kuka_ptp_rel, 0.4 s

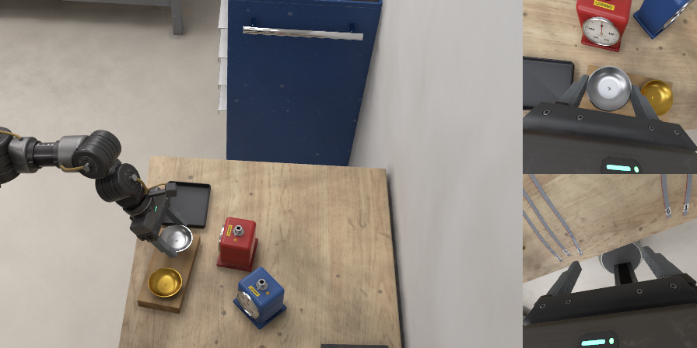R joints 132 -13 -131 101 -33 32 -155, 456 33 169, 0 0 -100, 0 -100 0, 110. L joints -35 69 46 108 -67 -14 87, 414 621 72, 57 0 -82, 0 -100 0, 73. Torso joints 738. Camera 727 -286 1508, -9 62 -78, 98 19 4

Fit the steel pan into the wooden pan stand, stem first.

L: PTP_REL {A1 0.12, A2 -0.39, A3 -0.88, A4 -0.23, A5 0.81, A6 -0.30, A7 -0.67}
L: GRIP(63.9)
